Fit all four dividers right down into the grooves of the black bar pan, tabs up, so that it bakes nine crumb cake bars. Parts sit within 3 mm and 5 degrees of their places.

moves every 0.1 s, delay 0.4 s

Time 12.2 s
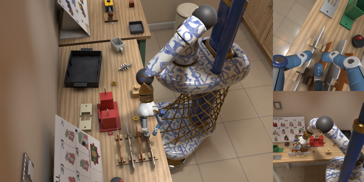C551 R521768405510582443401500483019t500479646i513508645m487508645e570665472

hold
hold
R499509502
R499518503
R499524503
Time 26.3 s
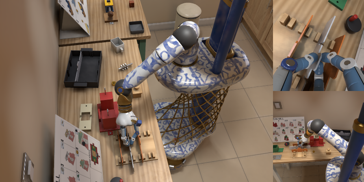C551 R498782403510582443402500483006t500489647i508506647m491506647e552680460

R500491500t500525483i473483474m529483476
R500482500t500527482i471482472m530482474
R500472501
R500465503
R498465518e508478517
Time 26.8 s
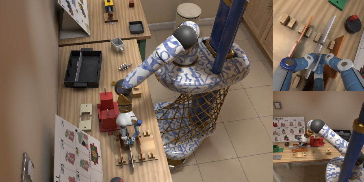C551 R498781402510582443402500483000t500491646i505504646m494504645e552679461

R496469534500501500500e506476522
R496474544500502499500e503475526
R497477548e502475528
R498481550501501499500e502477528
R497483550501502499500e501479529
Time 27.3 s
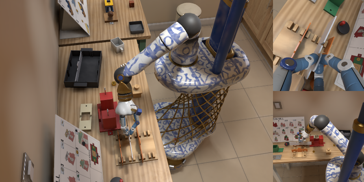C551 R498764410509581443401499484000t500491646i504504646m495504645e556668470

R496485551e500481529
R495486552501501500500e499484528
R494488551501502500500e498486527
R493489551e496489525
R491490551501501499500e494492521
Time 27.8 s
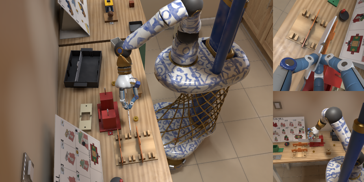C551 R496754435508581442401500487000t500491646i504504646m495504645e557657483

R488492552501502499500e492495517
R486494551e489498512
R484495551500501500500e485501506
R482497550501502500500
R479500549501502500500
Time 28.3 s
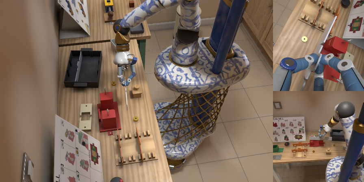C551 R491747466505581442400500491000t500491646i504504646m495504645e554649500

R475502547
R472504545501502500500e460517495
R469507543e457521497
R467509540500502500500e456523503
R464511537500502500500e456525508
